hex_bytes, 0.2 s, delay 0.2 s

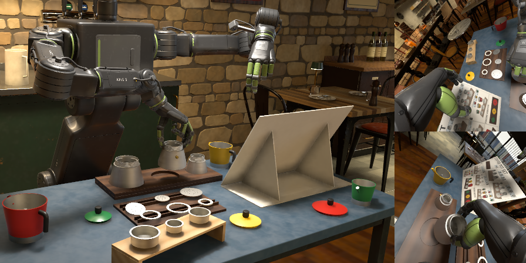R -50 431 1469, 0 100 0, 95 0 31, 53, tips 15 13 124, 24 81 125, 6 81 125, -10 42 56, -22 42 51. L 183 236 1459, -1 100 1, 20 -1 98, 63, tips 15 -7 125, 24 -86 125, 7 -86 125, -10 -40 66, -22 -39 60. Base. Camera 567, 2 26 97, 100 -6 0

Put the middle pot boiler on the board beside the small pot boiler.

8198038268008008009A58158007FF8008008008008008008008008008008008007FE7FC80280080080056F800800800800800800800800800800800800800800800800800800
